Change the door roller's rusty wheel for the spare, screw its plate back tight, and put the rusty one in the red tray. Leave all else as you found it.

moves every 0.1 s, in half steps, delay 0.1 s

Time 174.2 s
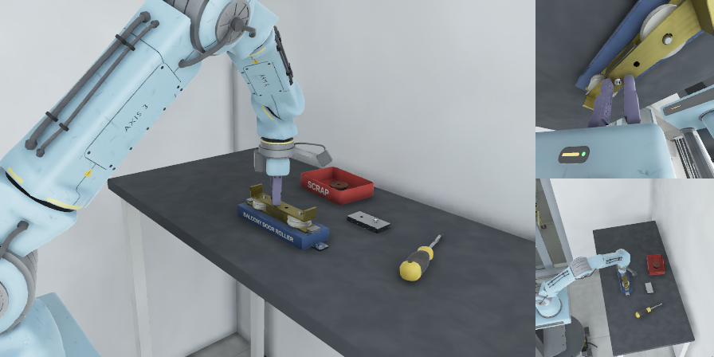C519 R505590469500600500519500402017e480499402

R501500506500440500491
R499500506500466500500
hold
R500500500500498500500
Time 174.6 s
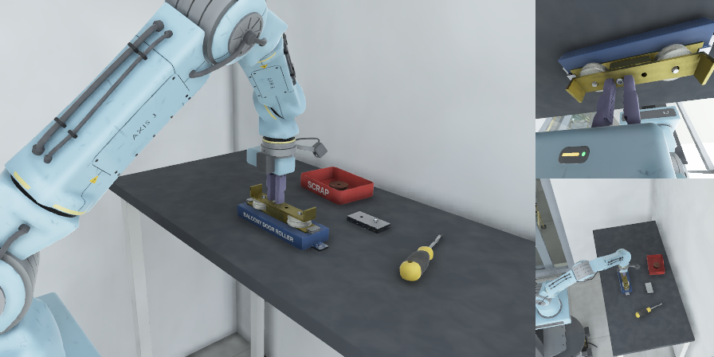C519 R505590470500600500563500422010e484501401

hold
R500500500500500500497
hold
hold
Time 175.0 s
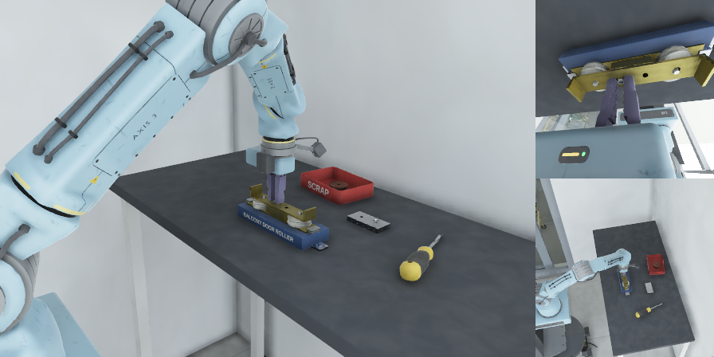C519 R505590470500600500564500423010e484501401

R498500498500540500500
R498500498500580500500
R496502499500600500500
R496502499500604500500
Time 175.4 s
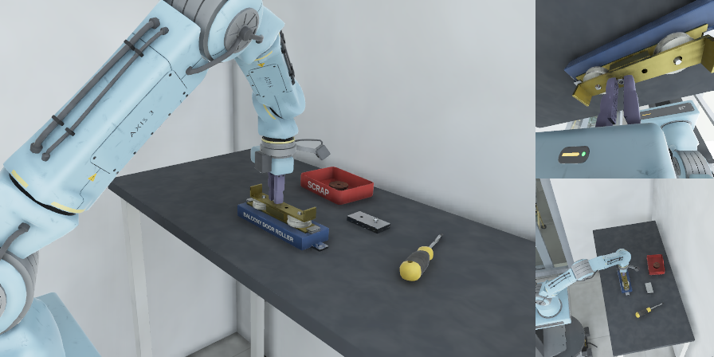C519 R505590470500600500538500408010e482500402

R496502501498606500500
R496502501498610500500
R496502503500612500500
R496502503500610500500
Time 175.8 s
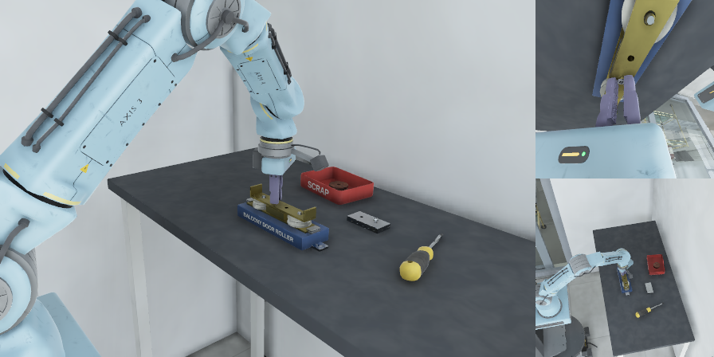C519 R504590470499600500460500408010e476497406

R497502505500610500500
R499502504500608500500
R499502504498608500500
R501502504498610500500
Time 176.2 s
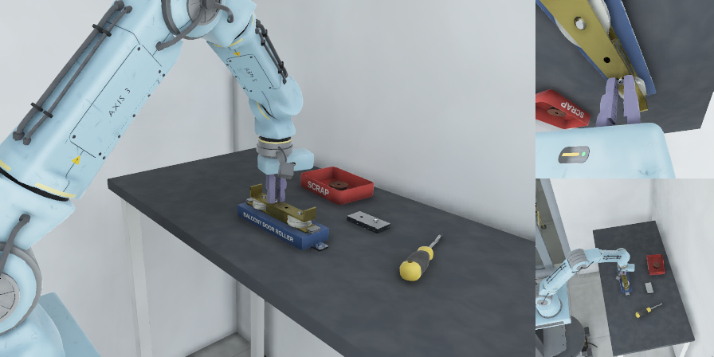C519 R503590471499600501405500469010e470495410

R501502504500610500500
R503502504500612500500
R503502504498610500500
R505502503498612500500e481502523
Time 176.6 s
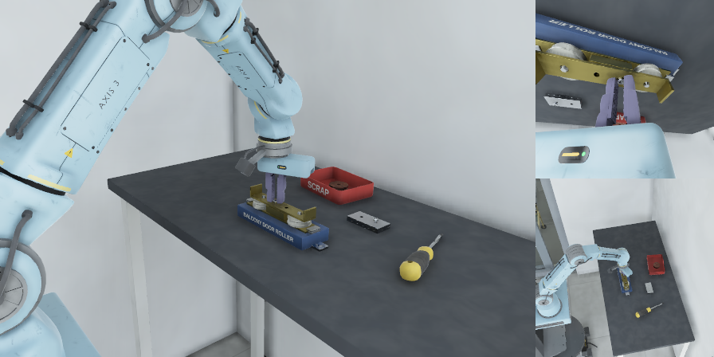C519 R503590472500600501413499549010e464494415

R505502503498610500500
R506502501498610500500
R506502499500610500500
R506502499500610500500
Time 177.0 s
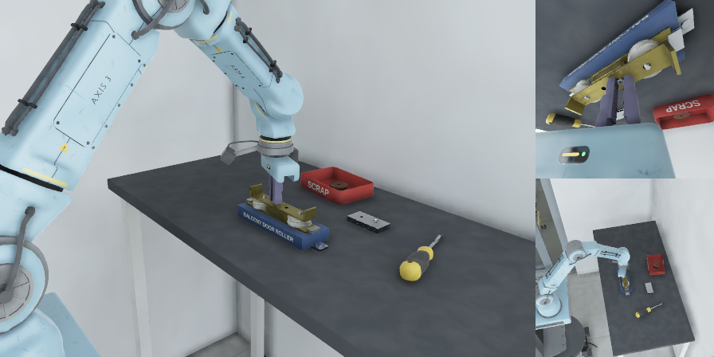C519 R504590472500600500480500598010e459494420

R506502497500610500500
R506502497498610500500
R505504495498610500500
R503504495500608500500
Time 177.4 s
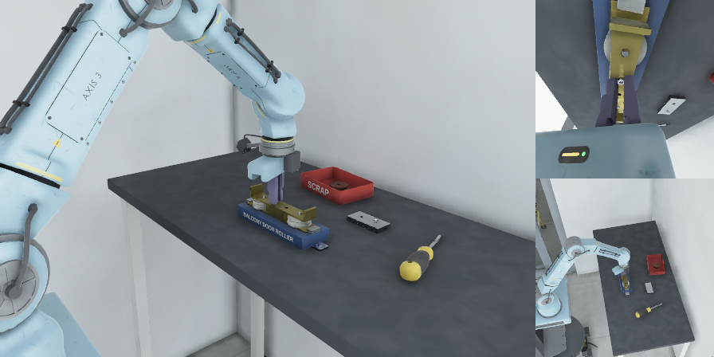C519 R505590472501600500560500580010e453495426

R503504493500610500500
R503504493500610500500
R501504494500610500500
R501504494498610500500
